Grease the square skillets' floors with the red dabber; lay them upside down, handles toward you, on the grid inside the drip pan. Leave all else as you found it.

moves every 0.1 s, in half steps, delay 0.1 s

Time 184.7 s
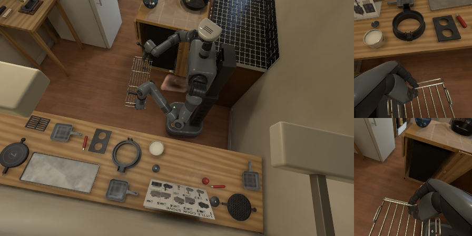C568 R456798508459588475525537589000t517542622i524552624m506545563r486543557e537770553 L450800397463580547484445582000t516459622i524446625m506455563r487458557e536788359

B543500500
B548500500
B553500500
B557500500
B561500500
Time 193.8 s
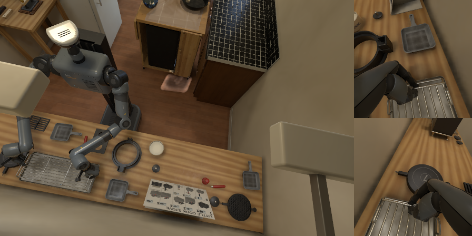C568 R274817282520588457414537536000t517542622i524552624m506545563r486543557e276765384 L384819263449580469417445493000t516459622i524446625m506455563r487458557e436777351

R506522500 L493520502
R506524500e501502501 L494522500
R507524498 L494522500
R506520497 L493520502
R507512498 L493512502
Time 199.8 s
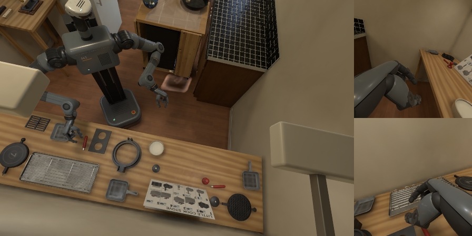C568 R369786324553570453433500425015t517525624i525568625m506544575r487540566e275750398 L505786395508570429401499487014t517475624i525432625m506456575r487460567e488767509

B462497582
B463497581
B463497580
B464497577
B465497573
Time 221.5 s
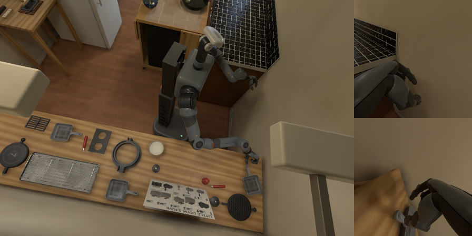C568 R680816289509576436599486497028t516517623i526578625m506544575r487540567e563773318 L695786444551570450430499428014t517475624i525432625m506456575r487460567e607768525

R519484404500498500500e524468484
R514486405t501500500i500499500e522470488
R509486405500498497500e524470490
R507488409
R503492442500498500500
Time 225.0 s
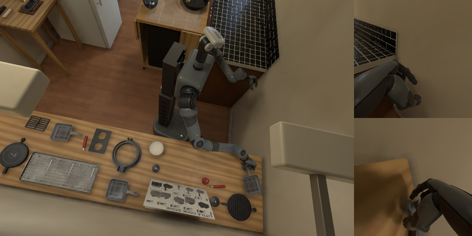C568 R679829280511577437599486500030t517514623i526578625m506544575r487540567e564774319 L695786444551570450430499428014t517475624i525432625m506456575r487460567e607768525

R500496500t500505500i500496500
R500494500
Ri500496500
Rt500504500i500496500
Ri500496500
Rt500503500i500496500
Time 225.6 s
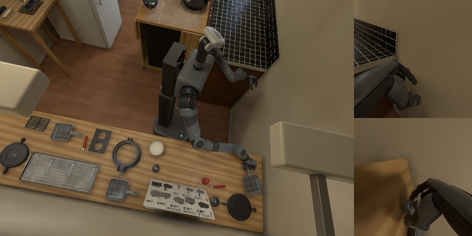C568 R679828280511577437599486500023t517519623i526573625m506544575r487540567e564774319 L695786444551570450430499428014t517475624i525432625m506456575r487460567e607768525

Rt500503500i500496500
Rt500503500i500497500
Rt500503500i500497500
Rt500504500i500497500
Rt500499500i500497500
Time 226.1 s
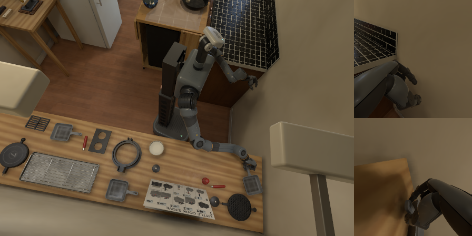C568 R679828280511577437599486500016t517523623i525568625m506544575r487540567e564774319 L695786444551570450430499428014t517475624i525432625m506456575r487460567e607768525

Ri500497500
Ri500496500
hold
Ri500496500
Ri500496500
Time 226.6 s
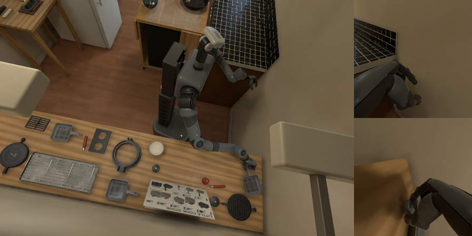C568 R679828280511577437599486500014t517522623i525562625m506544575r487540567e564774319 L695786444551570450430499428014t517475624i525432625m506456575r487460567e607768525

Ri500496500
R500498500i500498500
R499484499t501513498i499490496m500500499r500500498
R500466497t502522495i499482492m500500497r500500497
R500450494t501517496i499486494r500500497
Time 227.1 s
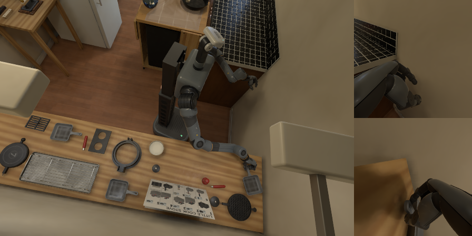C568 R679827280511577437599486500011t517523623i525559625m506544575r487540566e563773319 L695786444550570450430499428014t517475624i525432625m506456575r487460567e607768525

R503438491t502519495i499483493m500500497r500500497e494472472
R503432486t503522493i499480490m500500497r500500497e495468470
R504430482t503526491i498477488m500500497r500500497
R504432476t504529490i498474486m500500497r500500497
R507436470t505532488i498471484m500500497r500500497
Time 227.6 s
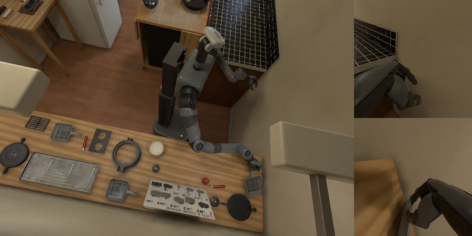C568 R680812276511577437599486500009t516526623i524558624m506544570r487540561e562767312 L695786443550570450430499428014t517475624i525432625m506456575r487460567e607768525

R507440465t505533487i497470483m500500497
R507444459m500500497r500501498
R506450450m500500497
R508456446
R509462442m500501499r500501499
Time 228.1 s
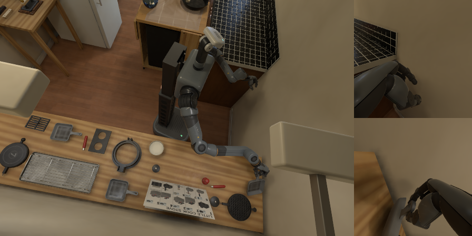C568 R682797266511577437599486500008t515526623i524558624m506544565r487541558e564759308 L695786444551570450430499428014t517475624i525432625m506456575r487460567e607768525

R511466443
R508458457
R504442476
R493426496500504500500
R480422514506508500500t509532487r500501499e486468480
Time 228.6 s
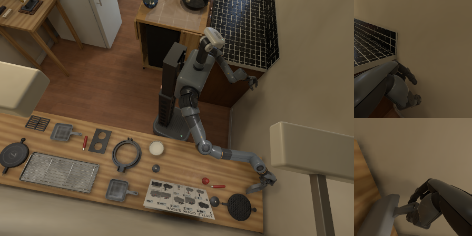C568 R684786252510577437599486500008t513527623i524557624m506545564r487542557e569751306 L696786443550571450430499428014t517475624i525432625m506456575r487460567e607768525

R466438529514516500500
R455458535521524501500
R452476537524528501500
R452482537525530500500
R454484542525530500500
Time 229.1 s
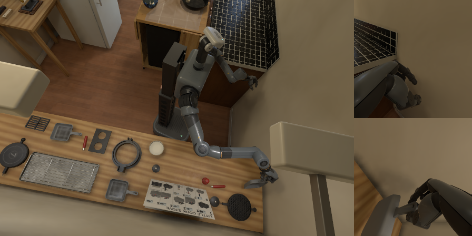C568 R675773259501585448597488481008t514527623i524558624m506545564r486543556e563747302 L695786443550570450430499428014t517475624i525432625m506456575r487460567e607768525

R454482544524530498500
R458482546525528497500
R460484544525528494500
R462486544525530494500
R467486546524530493500t510532487i498470482
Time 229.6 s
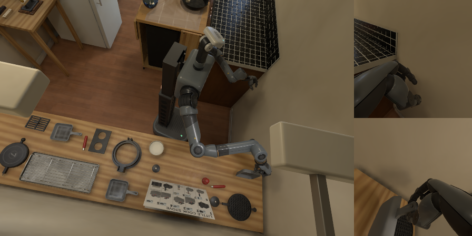C568 R663770271493595470589492454008t514527623i524558624m506545564r486543556e557749301 L695786444550570450430499428014t517475624i525432625m506456575r487460567e607768525

R469484546524528493500e486508500
R472484546524528490500e487510502
R472486543522530488500e487516504
R474488541522530488500e489520506
R478486540521528487500e490520507
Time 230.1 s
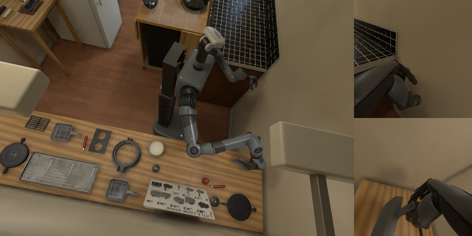C568 R655768284497600493572497431008t515527623i524558624m506545564r486543556e553753302 L695786444550570450430499428014t517475624i525432625m506456575r487460567e607768525

R481486540520528486500e489522509
R482484536520528483500
R483486534520528483500
R483486531517528483500
R485486530515528481500
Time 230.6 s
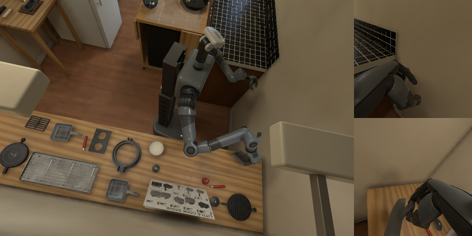C568 R650765294513599511551502414008t515527623i524558624m506545564r486543556e550759304 L695786444550570450430499428014t517475624i525432625m506456575r487460567e607768525

R486486526515526481500
R488488521514526480500
R486488517512526479500
R486488517512526479500
R485488516510526479500
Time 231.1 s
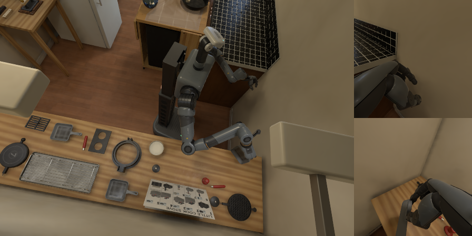C568 R648762301535592517528507404008t515527623i524558624m506545564r486543556e547767309 L695786444550570450430499428014t517475624i525432625m506456575r487460567e607768525

R485488513508526477500
R486488509508524480500t510533486
R487490507505520483500
R492492506505516486500
R493494504504512490500
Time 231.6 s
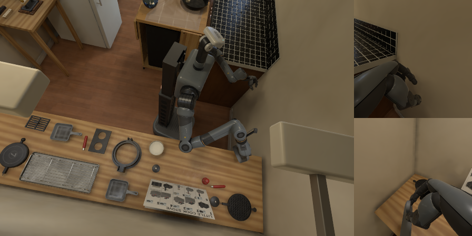C568 R645760303555582514507511401008t516527623i525558624m506545564r486543556e545773314 L695786444550570450430499428014t517475624i525432625m506456575r487460567e607768525

R496492504501506493500e494502500
R497494503
hold
hold
hold
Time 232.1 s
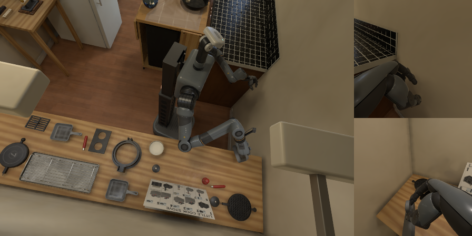C568 R644759304560579512502513401008t516527623i525558624m506545564r486543556e544775314 L695786444550570450430499428014t517475624i525432625m506456575r487460567e607768525

hold
R497496503
hold
hold
hold
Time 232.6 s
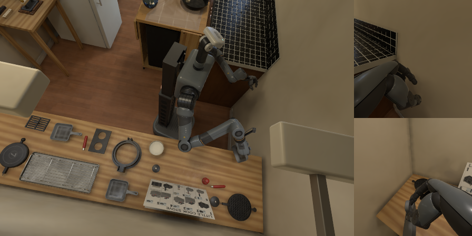C568 R644760304560579512502513401008t516527623i525558624m506545564r486543556e543775314 L695786444550570450430499428014t517475624i525432625m506456575r487460567e607768525

hold
hold
hold
hold
hold
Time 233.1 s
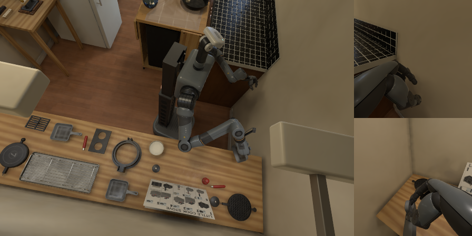C568 R644760304560579512503513401008t516527623i525558624m506545564r486543556e543775315 L695786444550570450430499428014t517475624i525432625m506456575r487460567e607768525

hold
hold
hold
Rt511533487i498469482
hold
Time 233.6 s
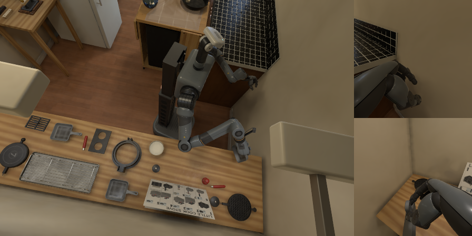C568 R644760304560579512503513401008t516527623i525558624m506545564r486543556e543775315 L695786444550570450430499428014t517475624i525432625m506456575r487460567e607768525

hold
B498500499
B492500497
R497494500501500499500 B483500493
B473500489
